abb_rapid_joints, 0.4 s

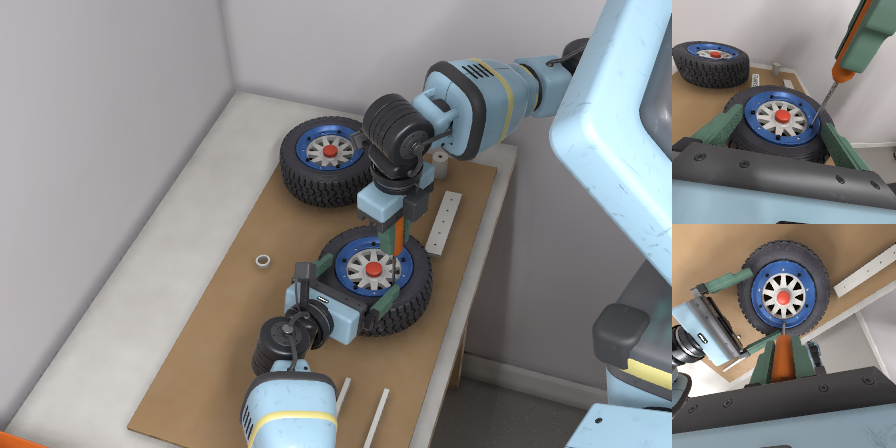R joints 102 12 -82 82 -93 97 -106, 494 -16 188, 0 1 -100, -7 -100 -1, 22. L joints 66 31 -66 78 -51 43 -79, 537 15 98, 10 -96 -27, -99 -10 0, 110. Torso joints 487. Base. Camera 43 627 1078, 45 -51 -74, -78 -63 -4
T_ROB_R: MoveAbsJ [102.4,12.3,-82.0,82.4,-93.1,96.5,-106.3], vmax, fine, tool0;
T_ROB_R: g_MoveTo 22.0;
T_ROB_L: MoveAbsJ [66.4,30.7,-65.6,78.3,-50.6,43.2,-79.2], vmax, fine, tool0;
T_ROB_L: g_MoveTo 109.6;
Set_torso [487.1];
Set_base [0.0,0.0,0.0];

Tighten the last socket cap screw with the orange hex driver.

T_ROB_R: MoveAbsJ [102.8,12.1,-82.9,82.0,-92.8,96.0,-153.3], vmax, fine, tool0;
T_ROB_R: g_MoveTo 12.7;
T_ROB_L: MoveAbsJ [66.6,30.5,-66.1,77.9,-50.9,43.3,-78.8], vmax, fine, tool0;
Set_base [-0.1,-0.1,0.0];
